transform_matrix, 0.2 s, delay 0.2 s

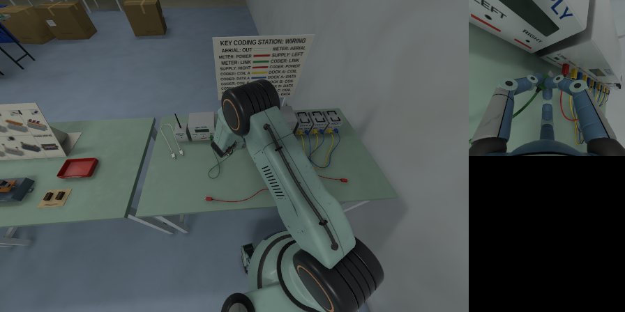R 600 44 67, 59 -50 -63, -33 -87 38, 7, tips 0 -15 146, 3 2 142, -12 8 146. Base. Head -11 56. Camera 39 196 767, 54 -11 -83, -19 -98 0
matrix: 0.737 -0.328 0.591 0.600 0.014 -0.866 -0.499 0.044 0.675 0.376 -0.634 0.067; gripper: 0.007; thumb: 0.000 -0.015 0.146; index: 0.003 0.002 0.142; middle: -0.012 0.008 0.146
base: 0.000 0.000 0.000
head: -0.196 0.983

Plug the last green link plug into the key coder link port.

matrix: 0.658 0.000 0.753 0.603 0.296 -0.920 -0.259 0.017 0.692 0.393 -0.605 0.070; gripper: 0.000; thumb: 0.000 -0.001 0.139; index: -0.002 -0.001 0.138; middle: 0.002 -0.008 0.134
